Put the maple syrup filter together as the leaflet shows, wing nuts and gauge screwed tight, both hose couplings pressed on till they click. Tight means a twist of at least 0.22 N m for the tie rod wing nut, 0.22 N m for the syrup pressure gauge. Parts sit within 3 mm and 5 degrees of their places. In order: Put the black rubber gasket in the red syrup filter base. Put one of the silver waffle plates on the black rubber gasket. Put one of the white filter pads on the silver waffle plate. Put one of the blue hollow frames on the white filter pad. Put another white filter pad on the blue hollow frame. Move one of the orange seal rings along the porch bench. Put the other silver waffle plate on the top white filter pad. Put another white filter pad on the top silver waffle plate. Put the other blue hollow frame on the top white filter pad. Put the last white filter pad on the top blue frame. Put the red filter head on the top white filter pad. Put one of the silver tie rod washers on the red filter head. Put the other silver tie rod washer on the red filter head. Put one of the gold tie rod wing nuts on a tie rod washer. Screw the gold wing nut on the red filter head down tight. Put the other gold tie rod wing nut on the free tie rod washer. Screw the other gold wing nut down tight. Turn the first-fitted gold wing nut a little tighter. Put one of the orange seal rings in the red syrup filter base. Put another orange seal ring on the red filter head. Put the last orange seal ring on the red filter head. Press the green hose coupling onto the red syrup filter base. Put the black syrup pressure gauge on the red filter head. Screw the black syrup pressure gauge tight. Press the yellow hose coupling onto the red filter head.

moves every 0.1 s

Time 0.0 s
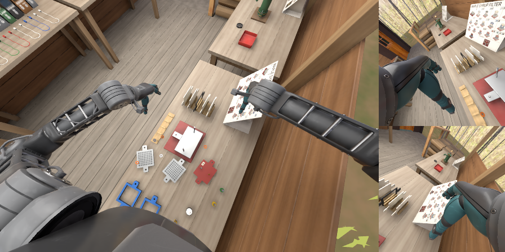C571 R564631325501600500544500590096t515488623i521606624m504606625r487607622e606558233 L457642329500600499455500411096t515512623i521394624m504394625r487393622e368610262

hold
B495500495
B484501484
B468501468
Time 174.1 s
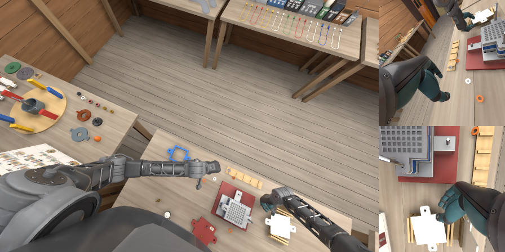C570 R619727198538554425461583540020t515529624i521564625m504564625r487565621e612600189 L532710257500600500401500483029t515484624i515422625m506456574r490459566e419641257

R505502497
hold
hold
hold
hold
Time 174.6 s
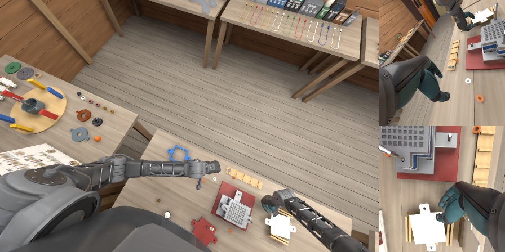C570 R620728198539556427460582541020t515529624i521564625m504564625r487565621e612600188 L532710257500600500401500483029t515484624i515422625m506456574r490459566e419641257

hold
R502506499
R504512499500500499500
R504515498
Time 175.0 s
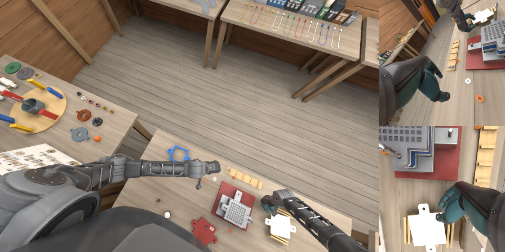C570 R621731197539555426461583541020t515529624i521564625m504564625r487565621e611602189 L532710257500600500401500483029t515484624i515422625m506456574r490459566e419641257

R505513498
R505509495
R505505494
R505502493
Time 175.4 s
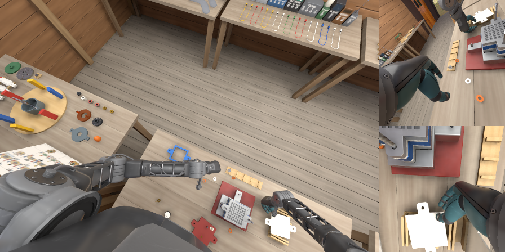C570 R623734195540555427461583541020t515529624i521564625m504564625r487565621e609605190 L532710257500600500401500483029t515484624i515422625m506456574r490459566e419641257

R505500492
R505500491
R505500492
R505500493
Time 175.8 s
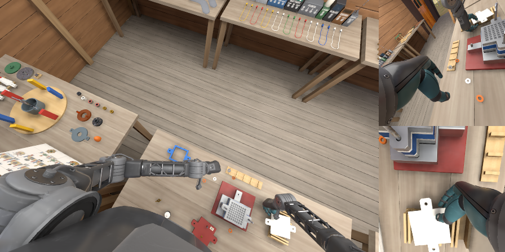C570 R625734192540555427461582541020t515529624i521564625m504564625r487565621e610605188 L532710257500600500401500483029t515484624i515422625m506456574r490459566e419641257

R504500494
R502500496
R501500498
hold
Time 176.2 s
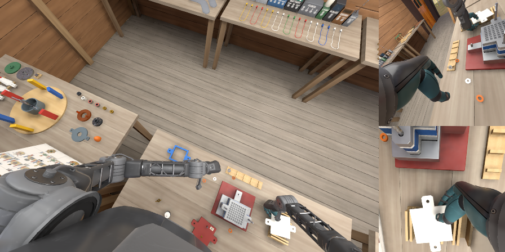C570 R626734190540555427461582541020t515529624i521564625m504564625r487565621e610604187 L532710257500600500401500483029t515484624i515422625m506456574r490459566e419641257

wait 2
R501500499t500506500i500495500m500495500r500496500
R501500498
R501500498i500495500m500495500r500496500
Rt500505500i500495500m499500500r500496500
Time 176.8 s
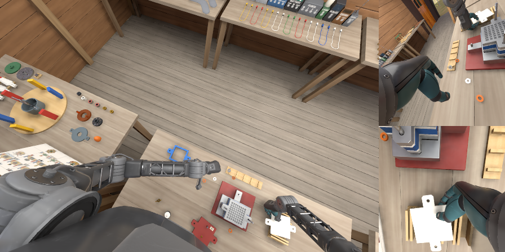C570 R626734190540555427461582541012t515533625i521560625m504561626r487562621e610604187 L532710257500600500401500483029t515484624i515422625m506456574r490459566e419641257

Rt500499500i500495500r500496500
Rt500499500i500494500r500496500
Ri500494500r500495500
Rt501505499i500498499m500499500r500495500
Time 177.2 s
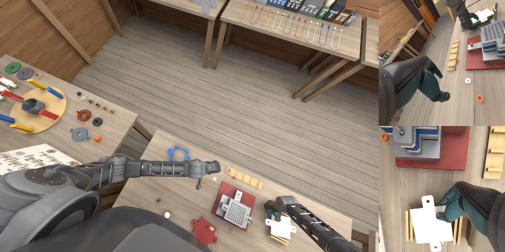C570 R626734190540555427461582541011t515532625i521554626m504561625r487557621e610604187 L531710257500600500401500483029t515484624i515422625m506456574r490459566e419641257

Rt501511497i499497498m500497499
hold
Ri499496498
Ri500494498m501496499
Rt501509497m501496498
Rt501510497i500494498m500495498
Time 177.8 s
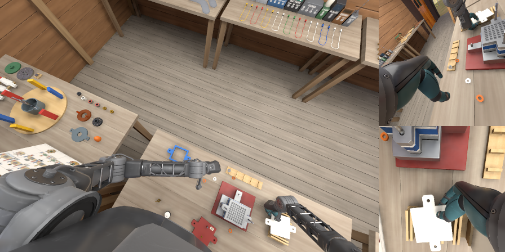C570 R626734190540555427461582541007t515535624i521554625m504560625r487553621e610604187 L531710257500600500401500483029t515484624i515422625m506456574r490459566e419641257

R501500499t501511496i499493497
Rt501512496i499492497
R501500499499500499500t501514496i499492497
R501500500494500496500
R501499500489500493500
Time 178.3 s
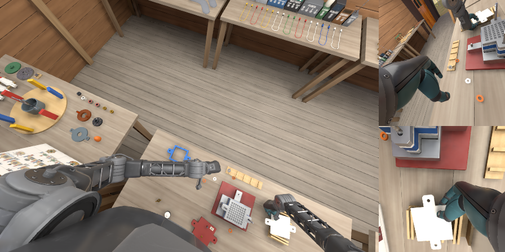C570 R626734190542550424464586536005t515537624i521554625m504560625r487553621e609605188 L531710257500600500401500483029t515484624i515422625m506456574r490459566e419641257

R501498500486500492500
R502498499485500491500t501513496i500490496m501494498r500498500
R503498499485500490500
R503496498484500490500m500493498r501497499
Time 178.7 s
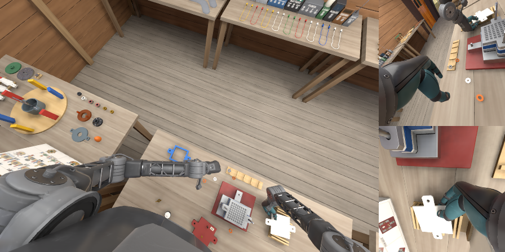C570 R625733190546527416475595517003t515538624i522554625m505559624r487553622e603612197 L531710257500600500401500483029t515484624i515422625m506456574r490459566e419641257

R503492497484500490500r501496498
R504487497484500490500
R503486499486500492500t501513495m500499500
R499488502489500494500t501512496i499493498r500499499
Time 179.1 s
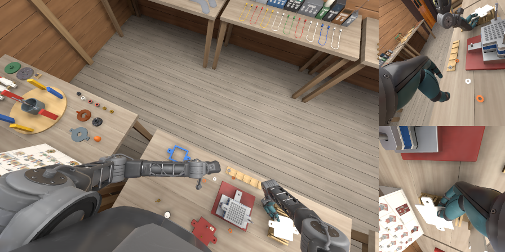C570 R626727190548503412487599497000t515538624i522553624m504554623r488551621e596618204 L532710257500600500401500483029t515484624i515422625m506456574r490459566e419641257

R498493500493500496500t500510496m500502501
R500496500496500498500t500509497i499494498r500499500
R500499500498500499500r500499500
Ri499495498
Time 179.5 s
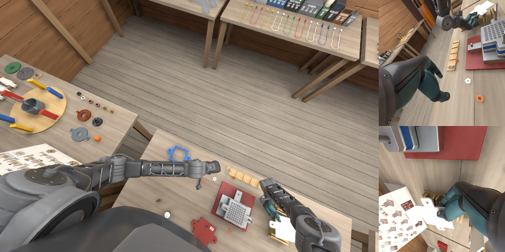C570 R626725190548497412490599491001t515537624i521552625m504556624r487552621e593620206 L532710257500600500401500483029t515484624i515422625m506456574r490459566e419641257

Rr501498499
hold
hold
R489496503e507492503 L497500490500497500500
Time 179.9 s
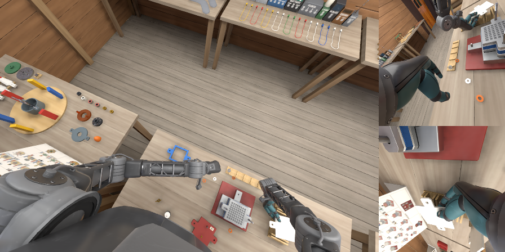C570 R626725190548497412491599491001t514537624i521552625m504556624r488552621e593620206 L531710257500600500402500482029t515484624i515422625m506456574r490459566e419641257

R476491507501501499500e512487504 L494500479500493500500
R462486511502503499500e515484503 L490500464500489500500
R453484514502504498500t501511496e512486503 L487500457500486500500
R447482516501505498500t501513496i499494498m500499500e508489505 L485501450500485500500
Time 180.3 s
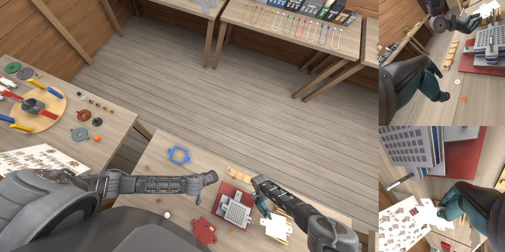C570 R609720195545499411492600495001t515538624i521552625m504556624r488552621e599614207 L527710242501600499406500466029t515484624i515422625m506456574r490459566e415642242

R446481516501505499500t502514495i499493497e504492506 L485501450501484500500
R446481517502505499500r500498499e502494507 L486500452501484500500
R446482517502505498500t501514495i500491496m500499499e499497509 L488500456500486500500
R444482517501505498500i500490496e496500511 L490500467500490501500
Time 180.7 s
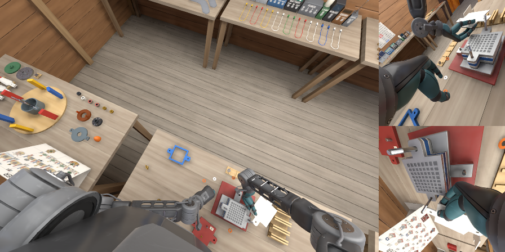C570 R589713201539501408494600498000t514539624i521554625m504555624r488552621e600611210 L522710224501600500414500448029t515484624i515423625m506456574r490459566e412639219

R444481516501505499500t502511497i499490497e493501512 L493500478501494501500
R448482517502505499500t501510497i499492497r500498499 L497500490501496500500
R450483517502504499500t503512496i499491496 L498501496
R463488511500503498500t503511497i499492497m500500501 L499501499
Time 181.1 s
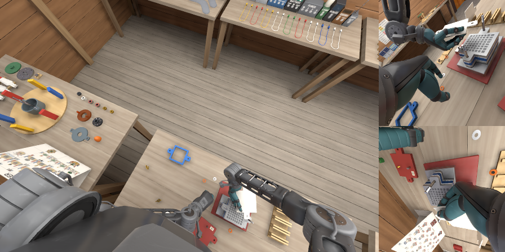C571 R564709204533503405496600502000t514538624i522553625m504554623r488552621e596616210 L520715214500600500418500443029t515484624i515423625m506456574r490459566e412641210

R476492507500503499500t503509497i499493498m500501501
R488496503r500499499
R494498502
R498499501
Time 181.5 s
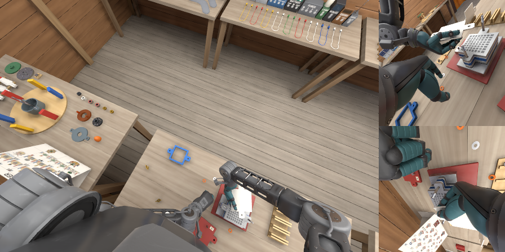C571 R559707205530502405497600501001t514538624i521553626m504555624r487552621e594617212 L520715214500600500418500443029t515484624i515423625m506456574r490459566e412641210

hold
hold
hold
hold
R502495501500507500500
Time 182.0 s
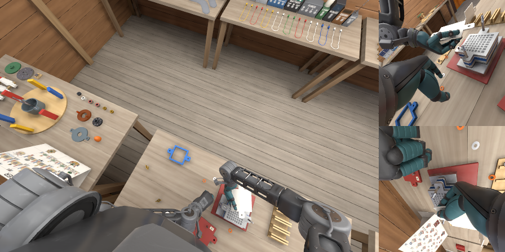C571 R559707205530502405497600501001t514538624i521553626m504555624r487553621e595617212 L520715214500600500417500443029t515484624i515423625m506456574r490459566e412641210

R504490501499514501500
R505488501498518501500
R504489500498520501500
R504492500499520501500r500499500e514491486
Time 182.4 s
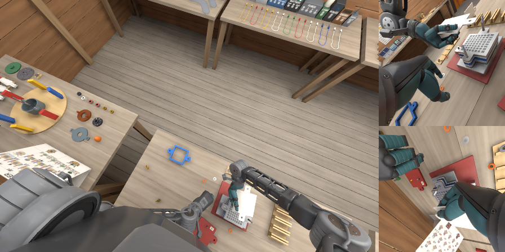C571 R559702205503501400495600501001t514538624i521553626m504555624r487553621e600614206 L520715214500600500417500444029t515484624i515423625m506456574r490459566e412641210

R505496500499520501500
R505499501498520501500
R504501500498520501500
R504501500498519501500
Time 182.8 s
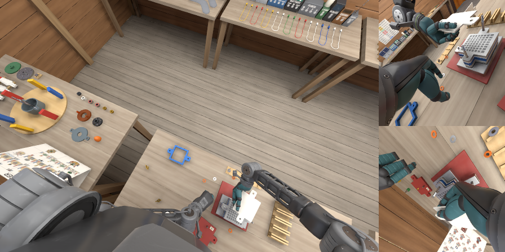C570 R560698210476499403494600500001t514538624i521553626m504555624r487553621e605608205 L520710218500600500418500443029t515484624i515423625m506456574r490459566e412637213

R504501499499519501500
R505502499499520501500
R505502498498520501500
R504502499498520502500
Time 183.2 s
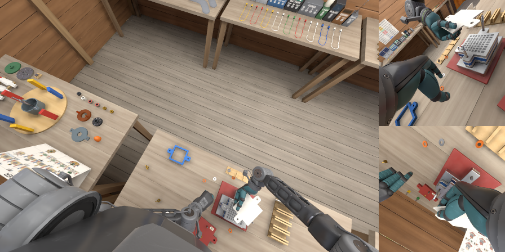C570 R561698210449496414492600499001t514538624i521553626m504555624r487553621e607607197 L520710218500600500418500443029t515484624i515423625m506456574r490459566e412637213

R504501498499519502500
R504501498499519501500
R504501498498520501500
R503502498498520501500
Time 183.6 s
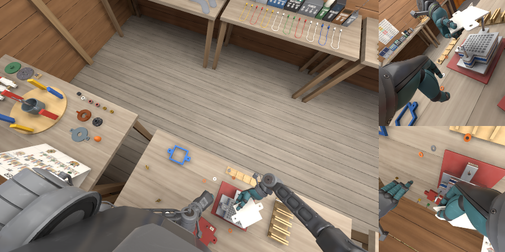C570 R562699210427493432490600500001t514538624i521553626m504555624r487553621e609606189 L520710218500600500418500443029t515484624i515423625m506456574r490459566e412637213

R503502498499520501500e504495484
R503502498499520501500
R504501498498520501500
R503501497498519501500
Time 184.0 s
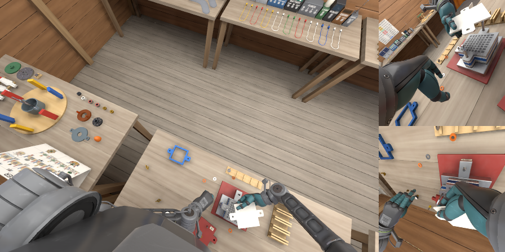C571 R562703205410491457489599501001t514538624i521553626m504555624r487553621e609608177 L520715214500600500417500444029t515484624i515423625m506456574r490459566e412641210

R502502497498519501500
R502503497499520501500
R502504497499520501500
R502506497499519502500
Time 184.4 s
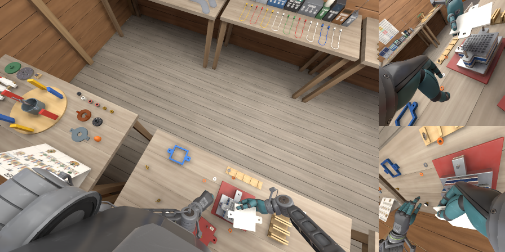C571 R562704205403489480488599502001t514538624i521553626m504555624r487553621e609607169 L520715214500600500417500444029t515484624i515423625m506456574r490459566e412641210

R501508498498518502500
R501508497498516501500
R501507498499514500500
R501504498499509500500
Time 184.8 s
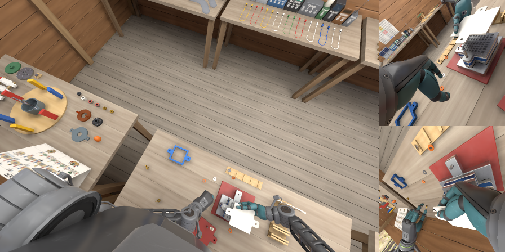C571 R563708205401487505487599504001t514538624i521553626m504555624r487553621e608608164 L520715214500600500417500444029t515484624i515423625m506456574r490459566e412641210

R500502499499505500500
R501500501500502500500t504509497i499492497
R500500500
hold
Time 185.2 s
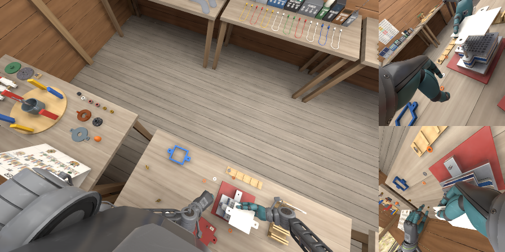C571 R563708205401487508487599504001t514538624i521553626m504555624r487553621e607608163 L520715214500600500417500444029t515484624i515423625m506456574r490459566e412641210

hold
R498502500
R497504501
R497505501
R498504501500499500500
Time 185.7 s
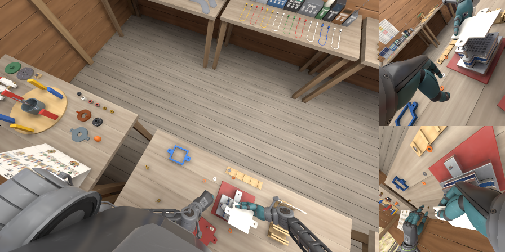C571 R562709206401487508487599504001t515538624i521553626m504555624r487553621e607609163 L520715214500600500417500444029t515484624i515423625m506456574r490459566e412641210

R499503501
R499501501
hold
hold
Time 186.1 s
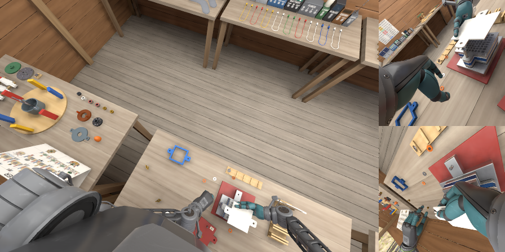C571 R562710206401487507487599504001t515538624i521553626m504555624r487553621e606610164 L520715214500600500417500444029t515484624i515423625m506456574r490459566e412641210

hold
R500501500
R501502500499500499500
R501503500
R501503501
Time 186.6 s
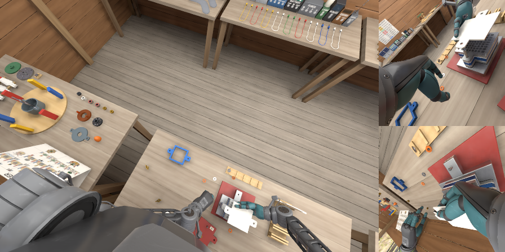C571 R562711206401488507488599503001t515538624i521553626m504555624r487553621e606610164 L520715214500600500417500444029t515484624i515423625m506456574r490459566e412641210

R499503501
R499502500
R499501499
R500501499
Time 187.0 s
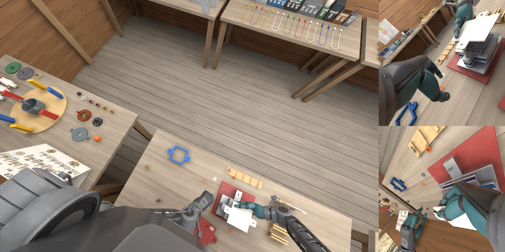C571 R562712206401488507488599503001t515538624i521553626m504555624r487553621e606611164 L520715214500600500417500444029t515484624i515423625m506456574r490459566e412641210

R500502500
R500503500
Rt502508498
R500501500
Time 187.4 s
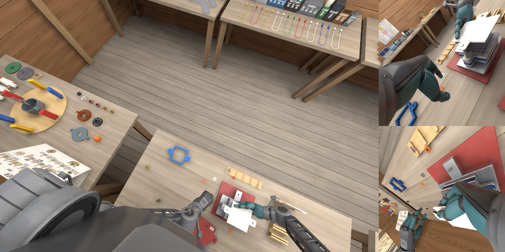C571 R562713206401488507488599503001t515538624i521553626m504555624r487553621e605612165 L520715214500600500417500444029t515484624i515423625m506456574r490459566e412641210

hold
Rt503510497m500499500
hold
hold
R501500501500495500500e502500508
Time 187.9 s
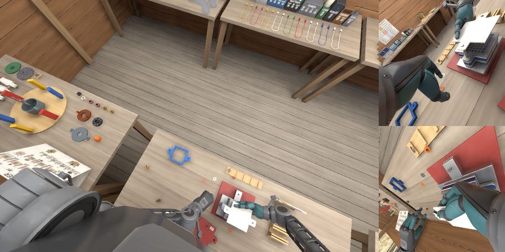C571 R562713206401488507488599503001t514538624i521553626m504554624r487553621e605612165 L520715214500600500417500444029t515484624i515423625m506456574r490459566e412641210

R501501502500490499500e502502514
R500502504500487499500
R500501503500486499500
R500501503500485499500 L500500500
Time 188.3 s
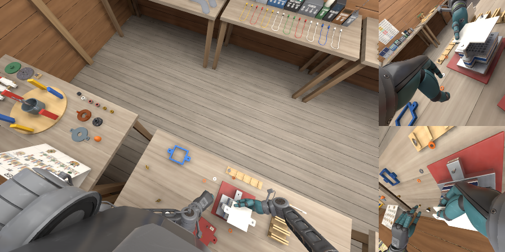C570 R563709211401489487489599500001t515538624i521553626m504554624r487553621e606609176 L520710218500600500418500443029t515484624i515423625m506456574r490459566e412637213

R500500503500484498500
R499500503500483498500
R499500503501482499500
R499500503501482499500
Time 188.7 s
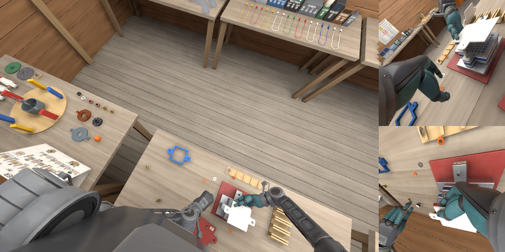C570 R562709211408491463491600498001t515538624i521552626m504554624r487553621e606610183 L520710218500600500418500443029t515484624i515423625m506456574r490459566e412637213

R498500503501481498500
R498500503501481498500
R498501503501481499500t500510497r501497499e497502523
R498501502501481499500
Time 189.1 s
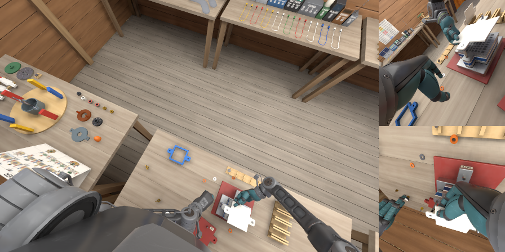C570 R562710211421494439494600498001t515538624i521552626m504554624r487553621e605611192 L520710218500600500418500443029t515484624i515423625m506456574r490459566e412637213

R498500502501481498500
R498500502501481498500
R498500502501482499500
R498500501501483499500
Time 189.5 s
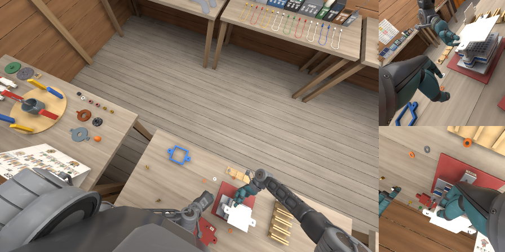C570 R562710211437496422496600498001t515538625i521552626m504554624r488553621e603612199 L520710218500600500418500443029t515484624i515423625m506456574r490459566e412637213

R498500501501483499500
R497500501501484499500
R497500500501485499500
R498500500501487500500
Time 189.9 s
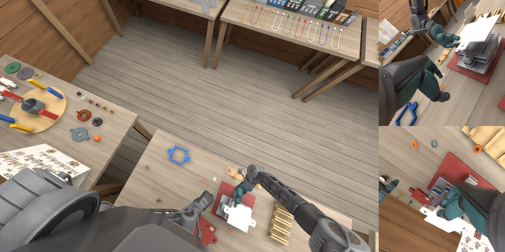C570 R562710212458498409498600499001t515538625i521552625m504554624r488553622e601613205 L520710218500600500418500443029t515484624i515423625m506456574r490459566e412637213

R498501500501489500500
R499501499500493500500
hold
R500500499500499500500
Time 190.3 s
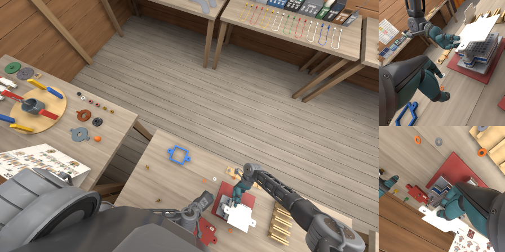C570 R562710212466498406498600499001t515538625i521552625m504554624r488553622e599613208 L520710218500600500418500443029t515484624i515423625m506456574r490459566e412637213

Rt499511496r500496498
Rt499513496i500492497m500499500
Rt499510497i500494498
Rt499511496i500493497
Rt499513495m500499499
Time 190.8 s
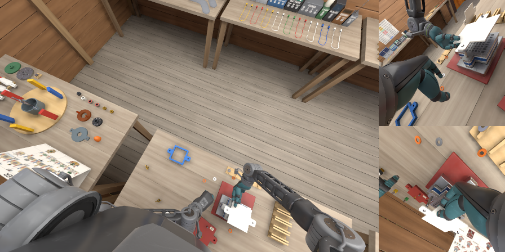C570 R562710212466498406498600499000t515538625i521552625m504554624r487553621e599613208 L520710218500600500418500443029t515484624i515423625m506456574r490459566e412637213

Rt500515495i499492497
R500503499t499510497i499495498m500501500
R500507499e496502505
R500508499i499494498m500499500
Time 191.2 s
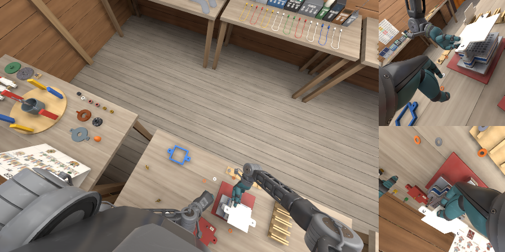C570 R562711212466498406498600499001t515538625i521552625m504554624r487553621e598614208 L520710218500600500418500443029t515484624i515423625m506456574r490459566e412637213

R500507500t499508497i500495498m500499500r501497499
R500505499t500503499i500498499r500499500
R500503499t500499500i500501500m500502500r500501500
R500502499t500497500i500503500m500505500r500504500
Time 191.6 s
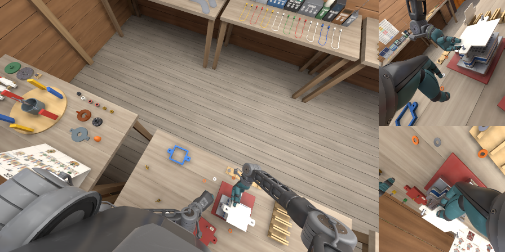C570 R562713212466498406498600499001t515536625i521553625m504552623r487553621e597615209 L520710218500600500418500443029t515484624i515423625m506456574r490459566e412637213

R500502499501500499500t500495500i500505500m500508501r500506500
R504503498505503497500t500495500i500509500m500511502r500509500
R509505497509505496500t500496499i500507500m500514503
R512506496510506495500t500499499m499517504r500504500
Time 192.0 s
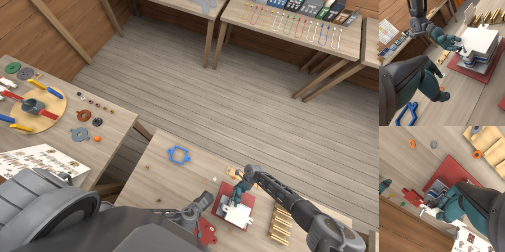C570 R564714212463506407502600506011t515531625i521560625m505553621r487559621e600613206 L520710218500600500418500443029t515484624i515423625m506456574r490459566e412637213

R511506497510506495500t500501500m499519505r500504501
R509505501507505496500m499521506
R508502505m499523506
R505498509m499518505
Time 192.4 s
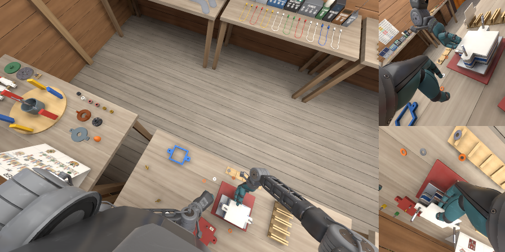C570 R568716213459518411508598516016t515532625i521562625m504565624r487563622e604610202 L520710218500600500418500443029t515484624i515423625m506456574r490459566e412637213

R505491511501500500500
R506479514504500498500m499510504
R506468513507500497500m500493500
R506461512510500496500m501486498e523467484
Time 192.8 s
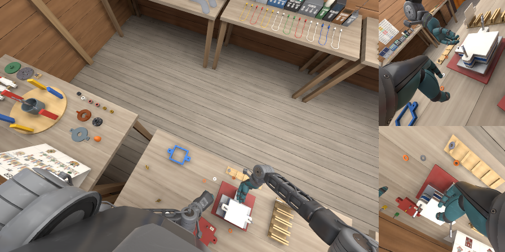C570 R570708218459524412511597521022t515532625i521562625m503576628r487563622e608604200 L520710218500600500418500443029t515484624i515423625m506456574r490459566e412637213

R505459511512500495500m501486497
R504465509511500495500
R503475506509500496500
R501487503505500497500
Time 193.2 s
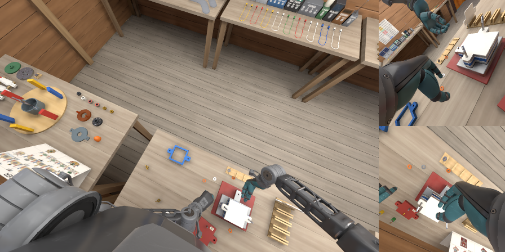C570 R572695222462541417517591537015t515532625i521562625m504563625r487563622e616592192 L520710218500600500418500443029t515484624i515423625m506456574r490459566e412637213

R500495501502500499500m500499500
hold
hold
hold
Rt500495501i500507502m500497497r500499500
